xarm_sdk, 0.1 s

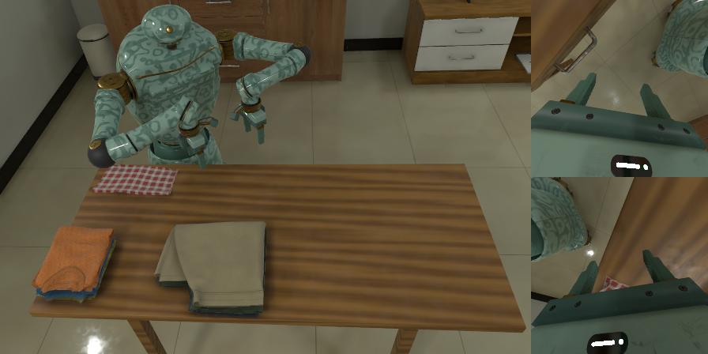R 471 -122 814, 0 0 -100, 100 -5 0, 79. L 497 112 813, -1 0 -100, -100 5 1, 79. Base. Camera 1563 -547 1827, -60 39 -70, 60 80 -7
right.set_servo_cartesian([471.3, -121.8, 814.2, -179.8, 0.1, 87.4])
right.set_gripper_position(610)
left.set_servo_cartesian([497.0, 111.8, 812.9, 179.7, -0.2, -92.8])
left.set_gripper_position(609)
base.move(0.0, 0.0, 0.0)

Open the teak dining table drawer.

right.set_servo_cartesian([471.2, -122.1, 814.0, -179.8, 0.0, 87.4])
left.set_servo_cartesian([496.9, 111.5, 812.9, 179.7, -0.1, -92.8])
base.move(0.0, 0.0, 3.2)
